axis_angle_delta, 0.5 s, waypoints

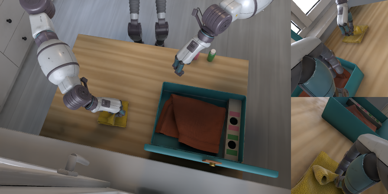R 863 -159 805, 1 0 -100, 7 100 0, 0, tips 20 52 151, 26 72 155, 6 70 154. L 703 173 970, 1 1 -100, -68 73 0, 37, tips 22 -29 153, 30 -87 154, 6 -86 154. Camera 1217 38 1873, -37 -4 -93, 0 100 -4

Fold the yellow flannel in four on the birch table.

right position: 0.0 0.0 0.0; gripper: 3.6; thumb: 0.1 -2.4 0.3; index: 0.4 1.5 0.0; middle: 0.0 1.8 0.1
left position: 0.0 0.0 0.0; gripper: 3.7; thumb: 0.0 0.0 0.0; index: 0.0 0.0 0.0; middle: 0.0 -0.1 0.0
